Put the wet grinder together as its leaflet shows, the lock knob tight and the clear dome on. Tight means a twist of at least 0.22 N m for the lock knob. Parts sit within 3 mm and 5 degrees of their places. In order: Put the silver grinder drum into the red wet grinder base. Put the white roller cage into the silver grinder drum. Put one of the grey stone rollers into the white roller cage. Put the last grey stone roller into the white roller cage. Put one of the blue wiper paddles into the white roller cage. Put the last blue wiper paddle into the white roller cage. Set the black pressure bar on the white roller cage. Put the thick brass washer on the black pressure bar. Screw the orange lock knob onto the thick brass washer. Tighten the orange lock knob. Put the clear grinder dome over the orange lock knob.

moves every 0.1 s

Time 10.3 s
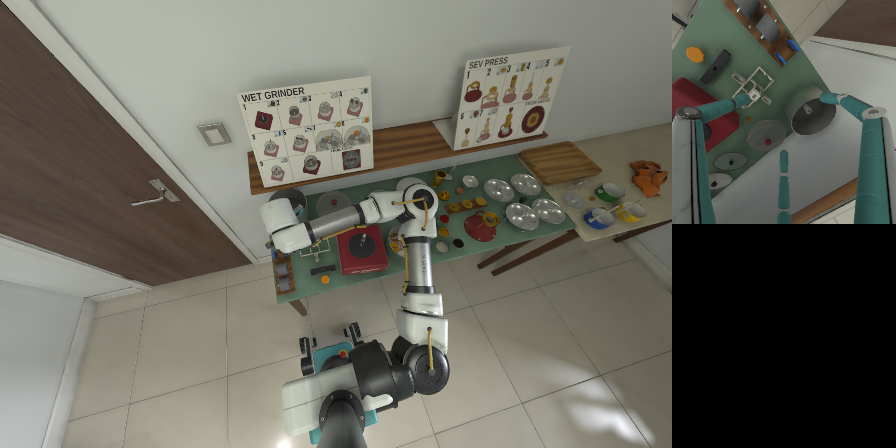C560 R456685357491592538457462582116t500438700i557533700m443533700e553625340

R489516532505524513500t500511500i490495500m510495500
R489516531505523513500t500511500i490494500m510494500
R489516530505523514500t500512500i490494500m510494500
R489517530504523514500t500512500i490494500m510494500e496529506
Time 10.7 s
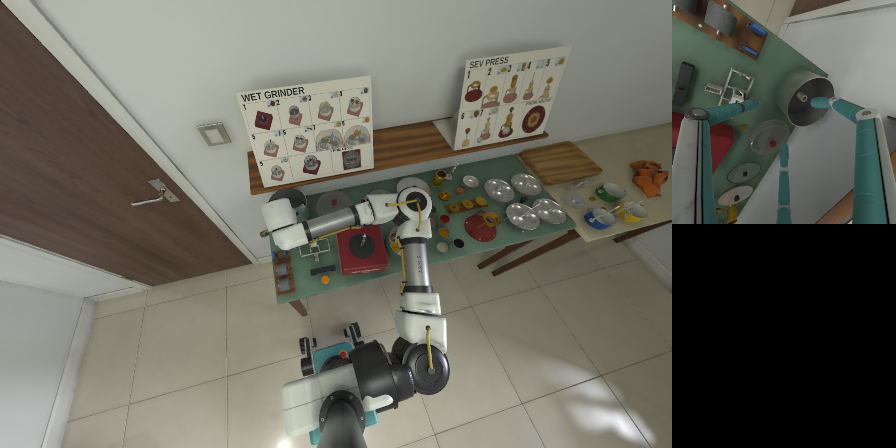C560 R453690369489589545487454588086t500453700i544525700m456525700e551631342

R489518530504523515500t500512500i490494500m510494500
R489519530504523515500t500512500i490494500m510494500
R489519530505522516500t500506500i489494500m511494500
R489519529505522516500t500506500i491495500m509495500
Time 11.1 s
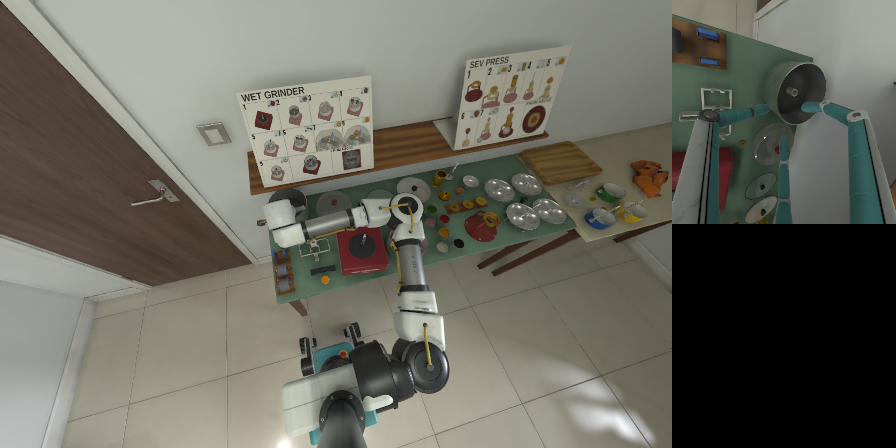C560 R449696380488584552518450585056t500468700i531518700m469518700e549641343

R489519529504522517500t500509498i492495498m508495498
R489519529504521517500t500523493i476486491m524486491
R489519530504521518500t500499500i499500500m501500500e495526501
R490519530504520517500i507504503m493504503
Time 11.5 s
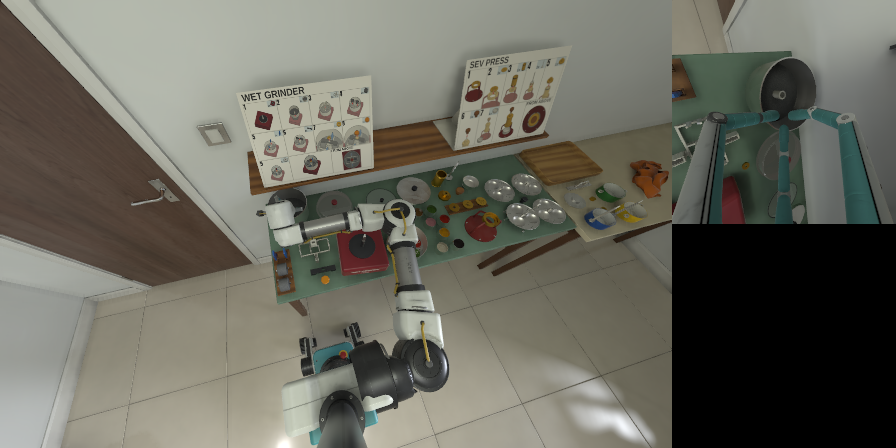C560 R446703390486580559548453574019t500483696i513508695m487508695e547650344

R490518531503518516500
R490517531503516514500
R489517531502513512500
R489516530502510510500e490518498
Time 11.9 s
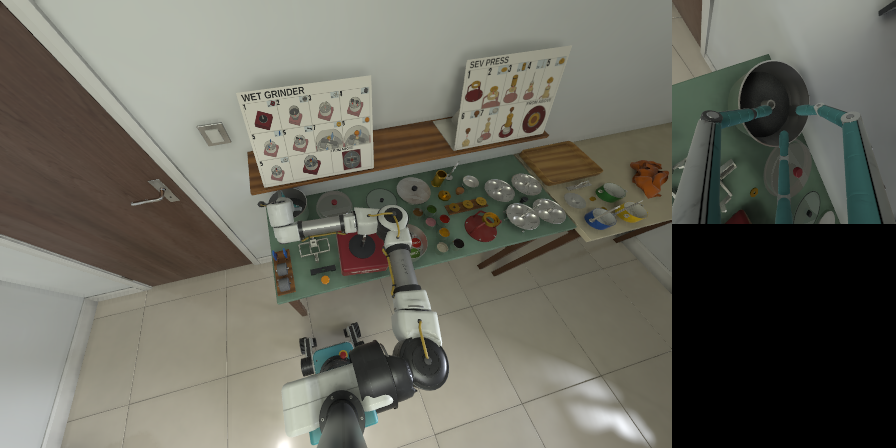C560 R443709401485575564569461561043t500472699i524514699m476514699e544658343

R490518528502507508500e490515498
R492519523502504505500
R495519514
R497515506
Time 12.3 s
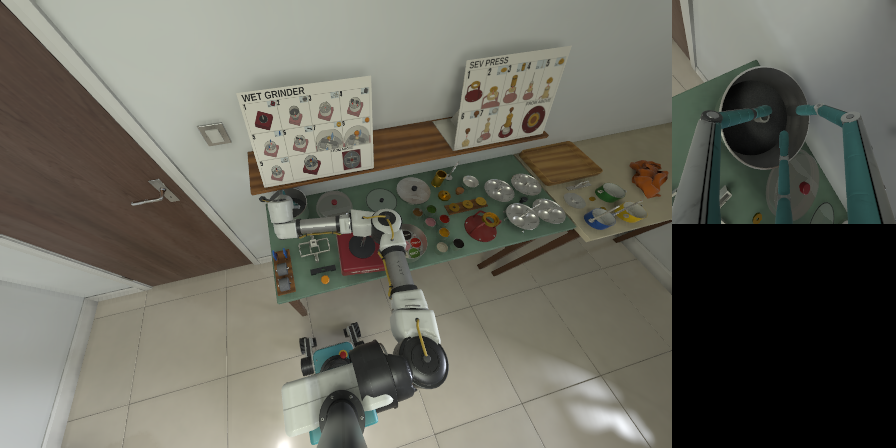C560 R440716410485573566575465556043t500472699i524514699m476514699e541662343

R499508501
hold
hold
hold
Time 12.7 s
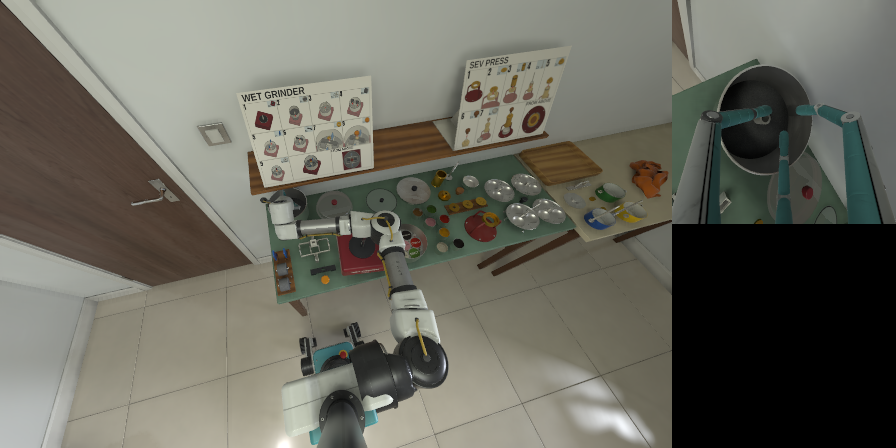C560 R440718411484573567575465556043t500472699i524514699m476514699e541664343

hold
R498508505t500496500i503502500m497502500
R497517511499501500500t500491500i508505500m492505500
R496526517t500486500i512507500m488507500
R495526518t500484500i514508500m486508500e489512497
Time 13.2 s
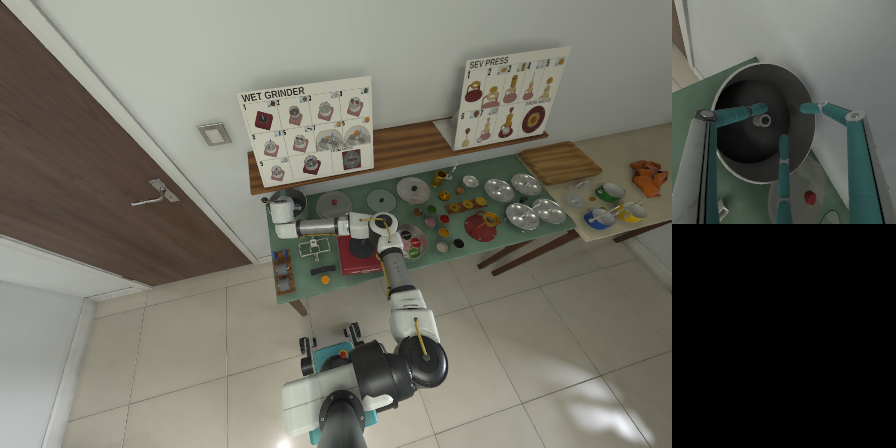C560 R440723414485574566576466555062t500462699i532519699m468519699e539667342

R495525517t500484500i515508500m485508500e489511497
R496522514e490509497
R497517505498500500500
R499511494496500499500
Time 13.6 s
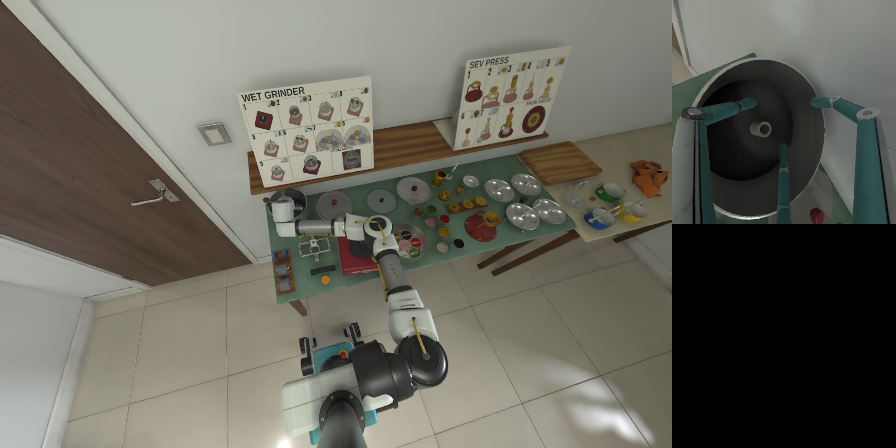C560 R438731419485574566576466556094t500446699i546526700m454526699e535670341

R501507484493500498500
R502505477491500498500
R501506472489499497500
R501507468488499497500t500496500
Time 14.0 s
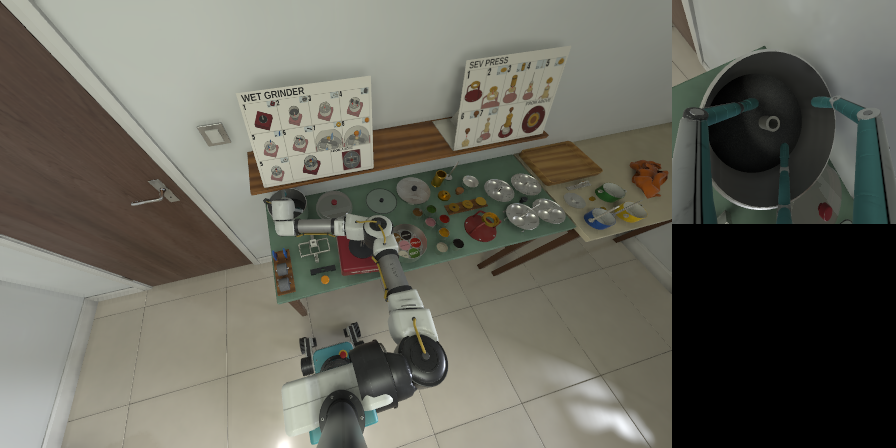C560 R439733414486580558576471558091t500450700i547527699m456527700e535669341

R501508466489499496500e499497501
R502509466489500496500t500494500m495501500
R502509467490500496500t500494500
R501509469491500496500t500493499m493501499
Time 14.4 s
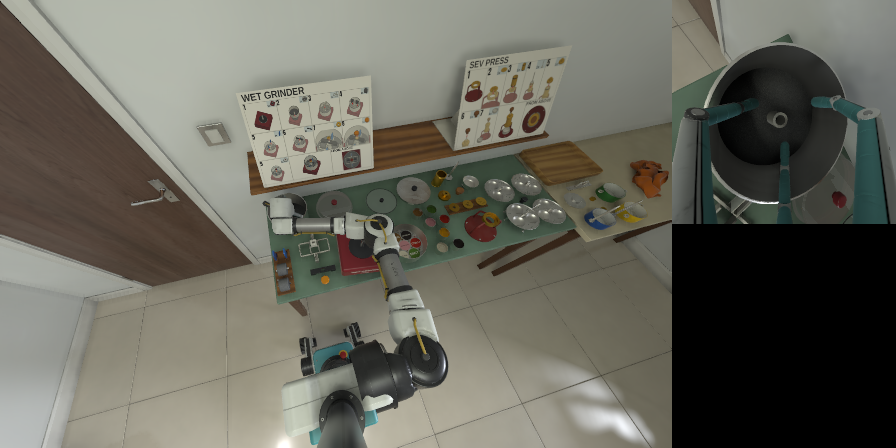C560 R440735404489588545575478562090t500450700i547527699m458526700e535668342

R501508471493499497500t500492499m492501499
R500508475495499497500t500491499m491502499
R500506481497499498500t500490500
R499505487m490503499
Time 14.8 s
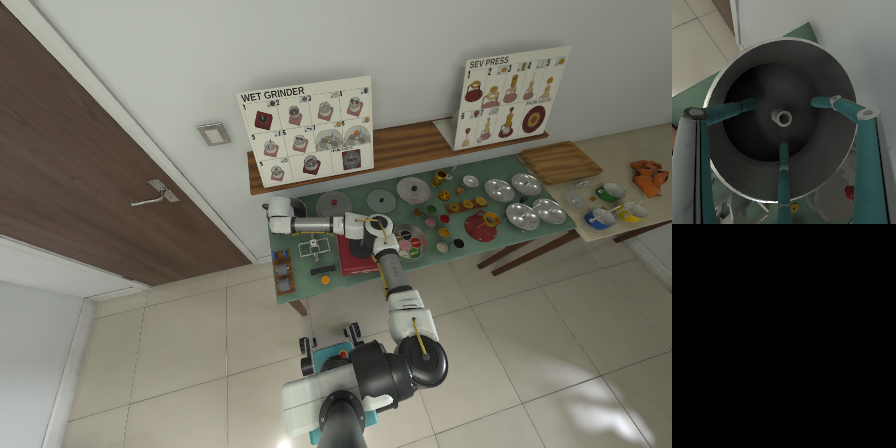C560 R441737397491593536574482565091t500448700i547527699m456525700e535668342

Rt500491500
R499504494t500492499m491505499
Rm491506499
Rm491507498
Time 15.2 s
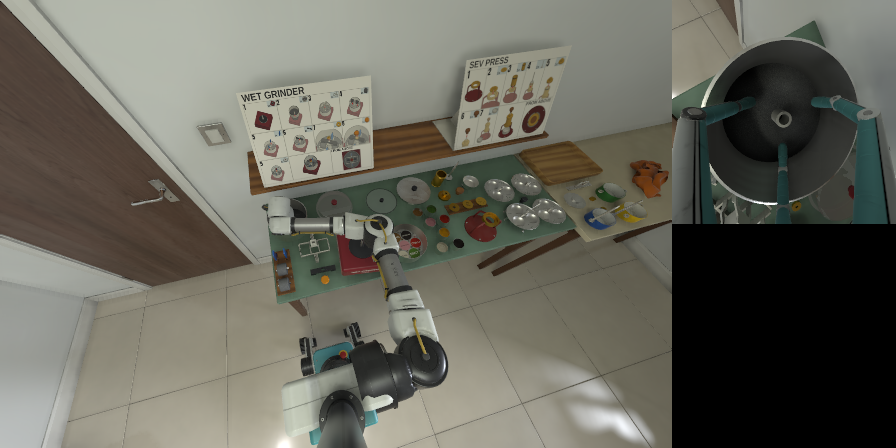C560 R441737396491593536574482565095t500445700i547527699m453524700e535668342

hold
Rm493506498
Rt500497499i497499500m498503499
Rt500492500i504503501m494505501
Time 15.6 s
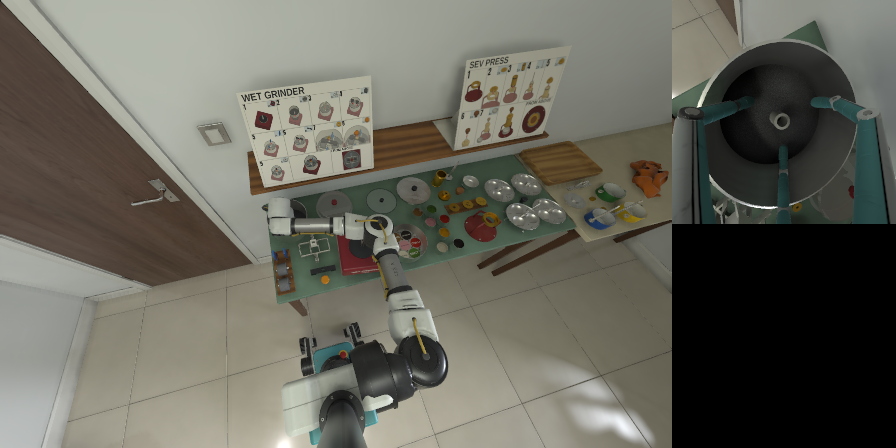C560 R441737396491593536574482565097t500443699i546526700m452527699e535668342

R500501497t500472499i524514500m476515500
Rt500456496i541524496m461523496
R499500497t500462494i537521493m462523492
Rt500466490m466521488
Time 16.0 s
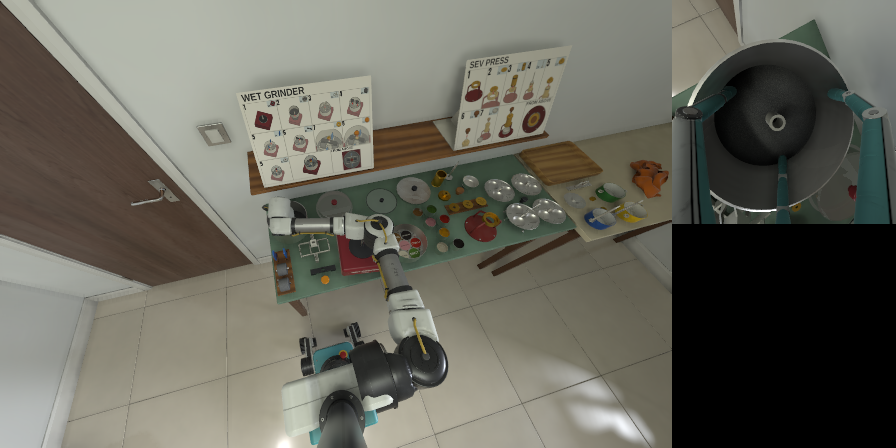C560 R441737396491593536574482565154t500413700i569540701m427538702e535668342

R498499496t500469488i528515490m468522485
Rt500468487i533518488m468524483
R499498497t500469486i538522485m467526480
Rt500467484i543524482m465528477
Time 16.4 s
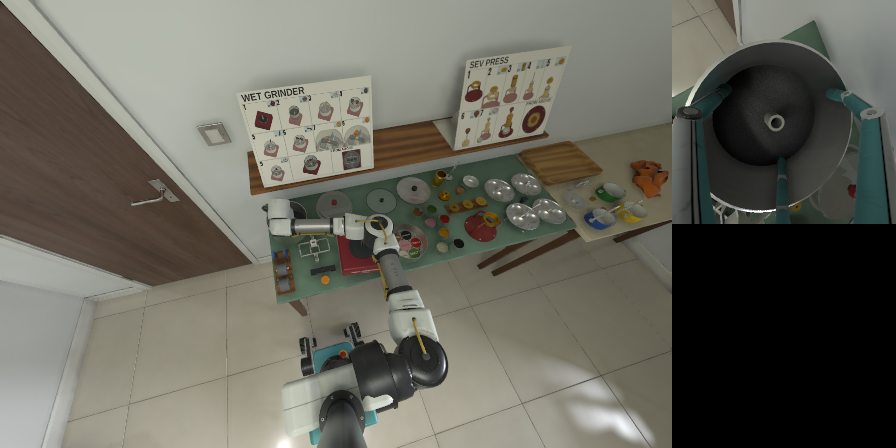C560 R441737395491592537574481565160t500407700i568539702m422540702e535668342

R499497498i547527478m462530474
R499494496i551529475m460532472
R498489493i553530472m459534470
R498480490i556532470e499489502
R498471488i558533467m459534470e500484502
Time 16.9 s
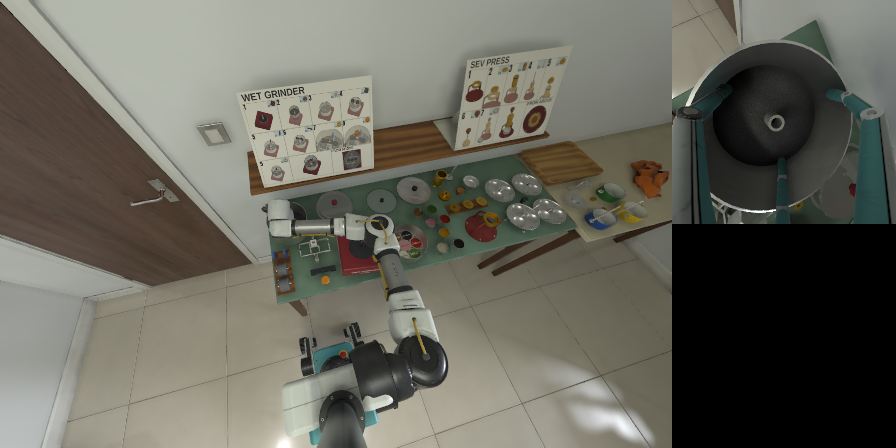C560 R441737393491593537574481565160t500407700i567540702m423540702e536668341

R502461488m459535470
R509459486500498500500
R519457484499496500500i558532468m459535470
R530455483499492499500
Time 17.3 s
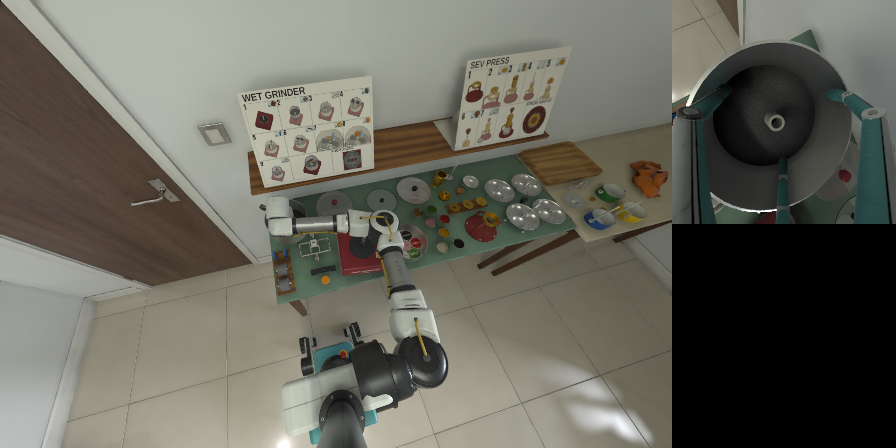C560 R444726390490592537572481566160t500407700i568540701m424542702e540662342

R540455482499488499500m458536469e547478503
R546456482499485499500
R549458482498483499500
R550459482498482499500m458536469
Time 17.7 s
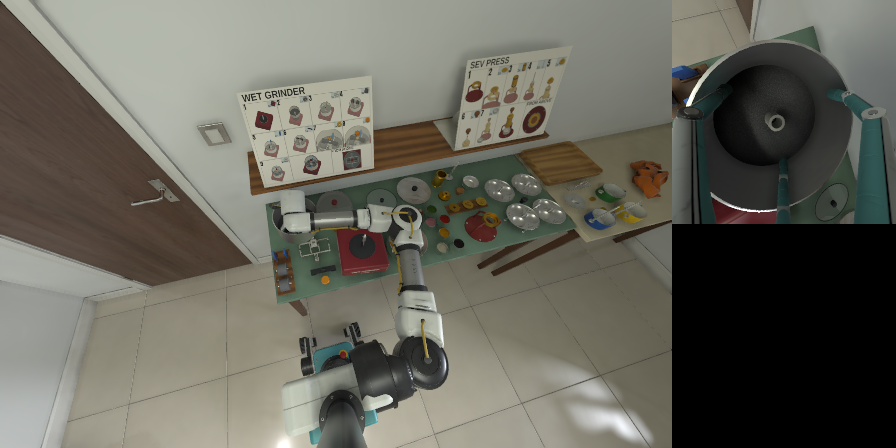C560 R457713384486593535561481577160t500407700i568540701m424542702e557656342

R551460481498481499500
R551461481499481500500m457536469
R551461481499481500500m457537468e559484483
R550461480500482500500
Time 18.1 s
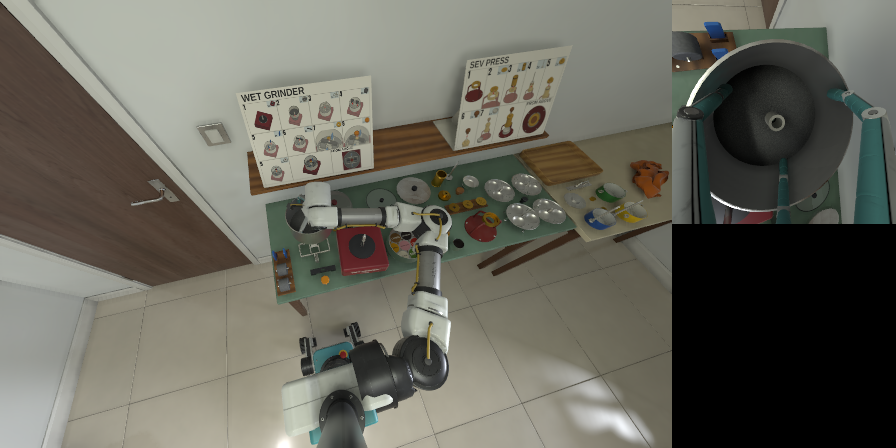C560 R473702378479593530542482589160t500407700i569540701m424543702e577651338

R550460480500482500500
R549460479500481500500
R550462479500481501500t500466483
R551464479501481501500
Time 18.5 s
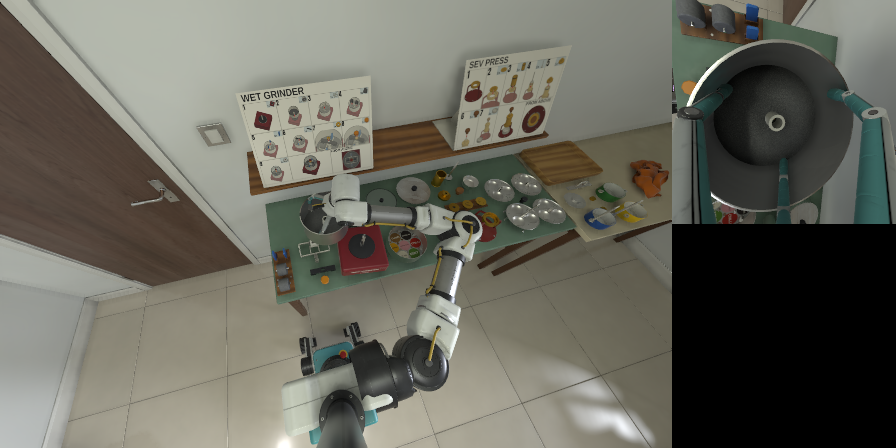C560 R489690372472593525522481596160t500408700i569540701m424543702e594647330

R553469478501482501500i558531468m457537468
R555474477501482501500
R556481477501484501500
R557487476501486501500
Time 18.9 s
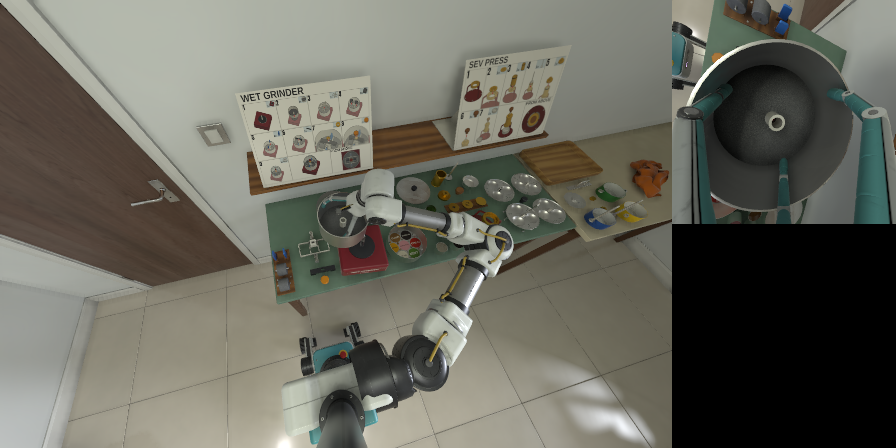C560 R506683364466592520502479598160t500407700i569540701m424543702e611647318

R553491478501490501500
R546493480500494501500
R532494485500497500500
R519494490
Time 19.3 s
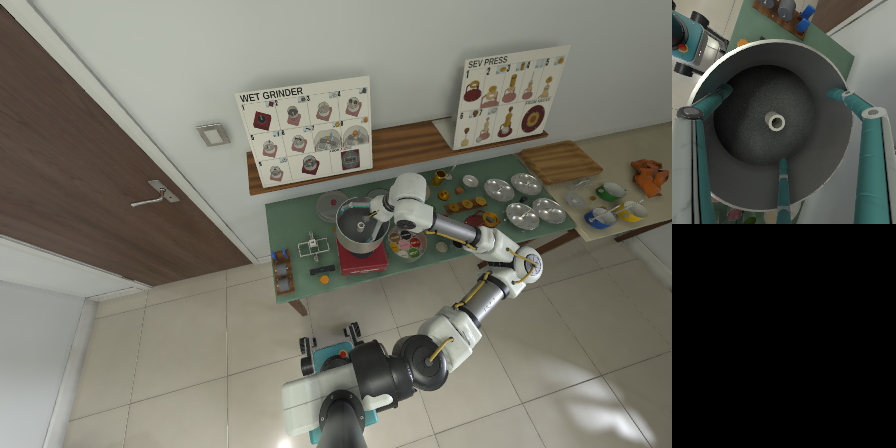C560 R522682358462591518493478597160t500407700i569540701m424543702e623648304

hold
R502495497
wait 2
Rm458538467
R500494498
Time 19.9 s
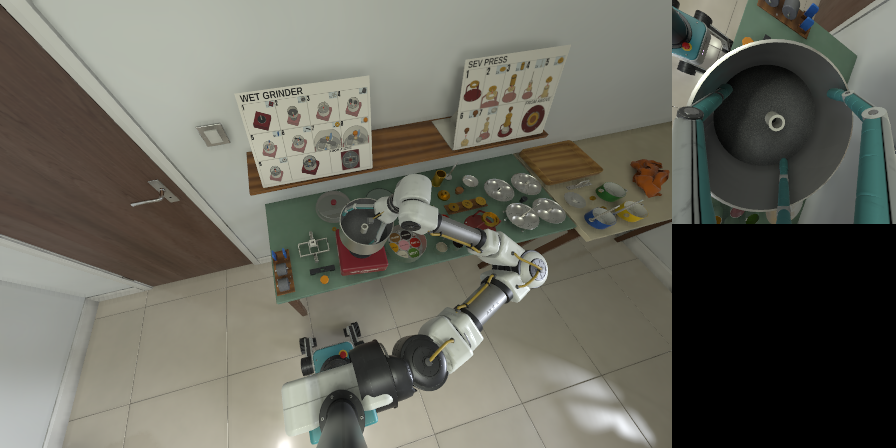C560 R524682357463591517493478597160t500408700i569540701m424543702e625648302

hold
hold
hold
Rm457538467
hold
hold
hold
Rm456538467
hold
hold
Rm457538467
hold
hold
hold
hold
hold
Rm458538467
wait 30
Rm457539467
hold
hold
Rm458538467
hold
R500498498499500499500
R501504499498500498500
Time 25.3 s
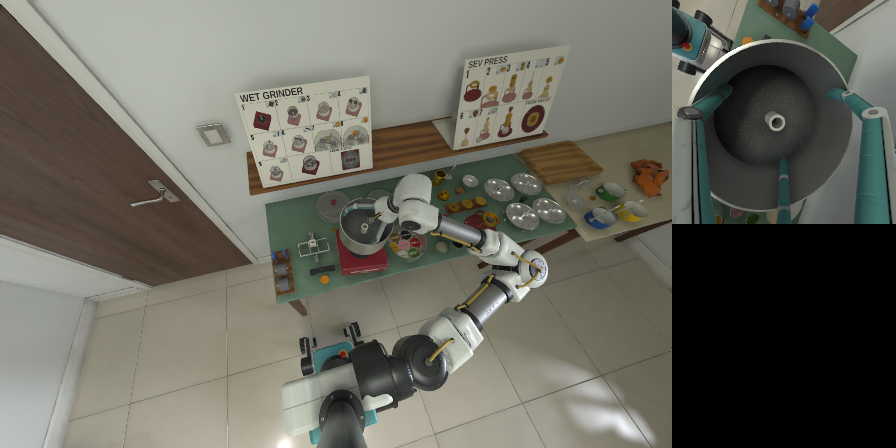C560 R524682357463591517493479597161t500408700i569540701m424544702e625648302

R501511499497500498500
R501514500497500498500
R501516499e503503496
R501516499e503502495
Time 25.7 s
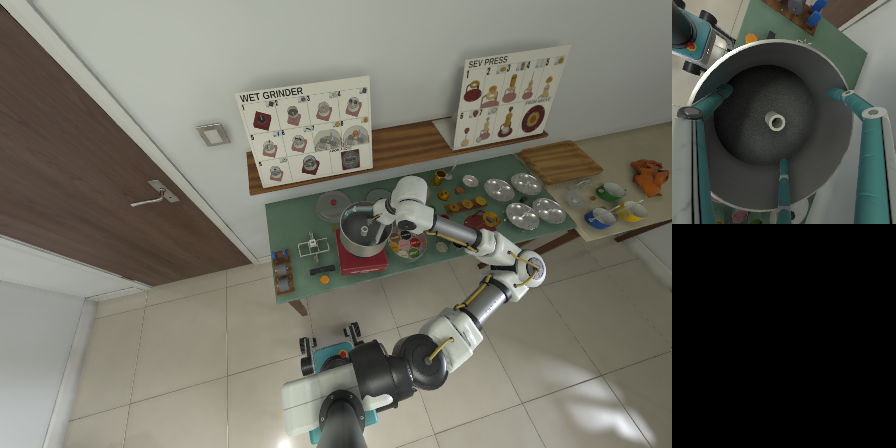C560 R525689357464592514492482598161t500408700i569540701m424544702e624649302

R500518498500500499500
R499518497m458538468
R500516498
R500513497m459538468
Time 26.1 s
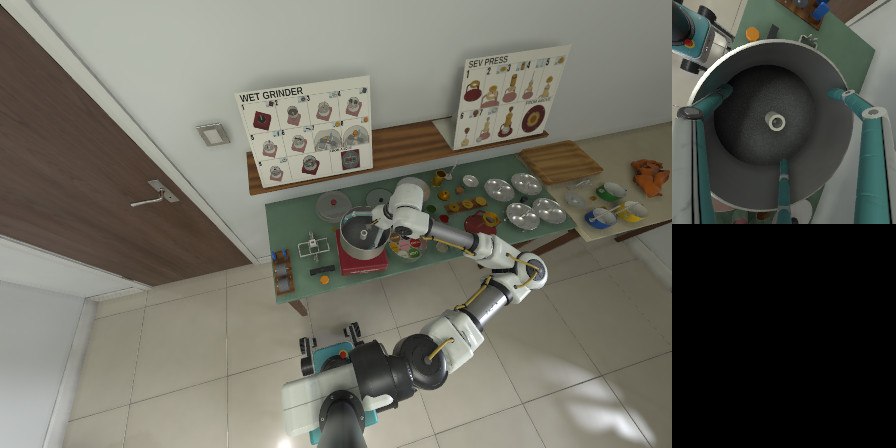C560 R525696357465593514492482598161t500408700i569540701m424544702e625650300

R500511498
R499510497
R500512498m459537468
R499514498
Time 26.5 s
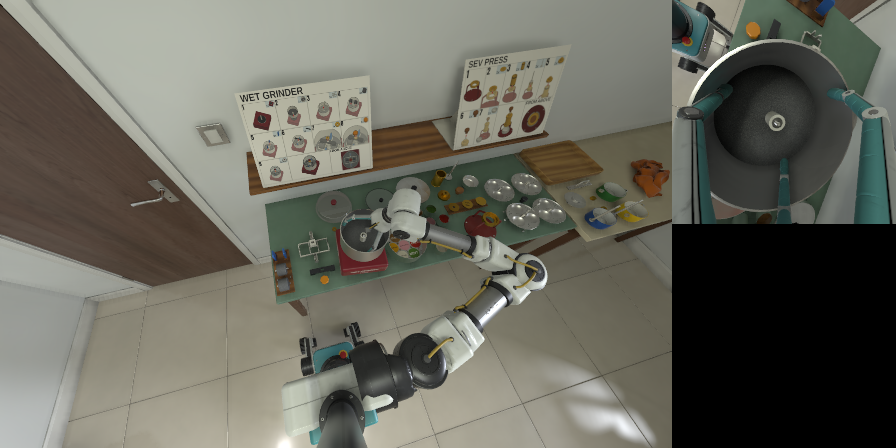C560 R525702357465593514492482598160t500408700i569540701m424544702e626652300

R499518498
R499518498
R499517498m458537468
R499515497
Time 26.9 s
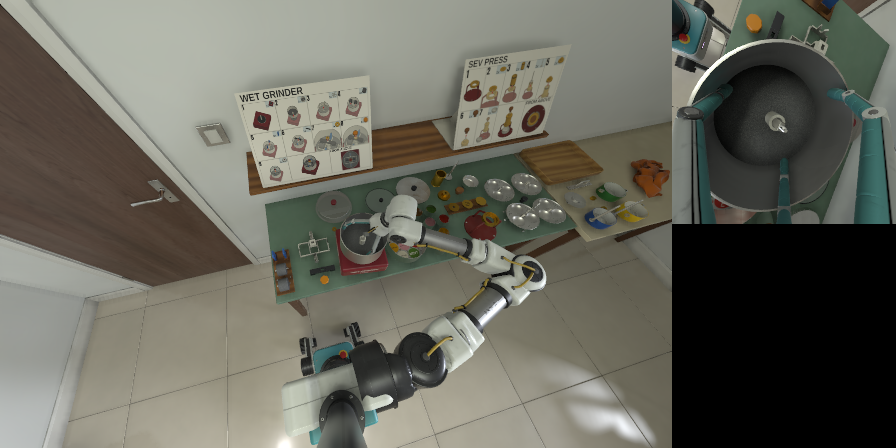C560 R525709357465593514492482598160t500408700i569540701m425544702e627654299

R499512497
R500508497
R499504498
R499502498
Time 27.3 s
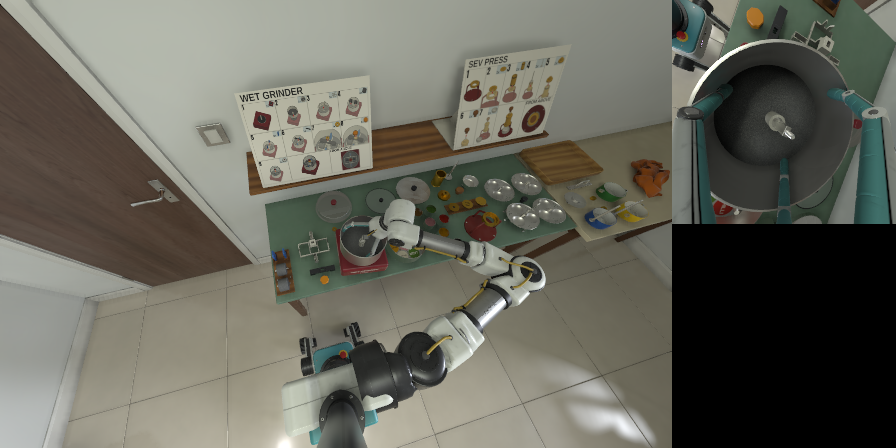C560 R525714357465593514492482598160t500408700i569540701m425544702e627656298

R499501498m457537468
R500501498
hold
R500502498m457536468
